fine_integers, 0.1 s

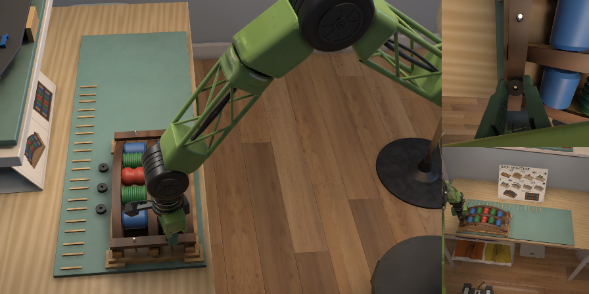R 848 293 856, 0 0 -100, 51 -86 0, 24. Base. Camera 646 1051 2001, 8 -68 -73, -99 -13 1
84753,29348,85561,30288,8259,5,2400,0,0,0

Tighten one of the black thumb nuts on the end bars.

84709,29254,85563,30227,8492,1,1614,3,5,0
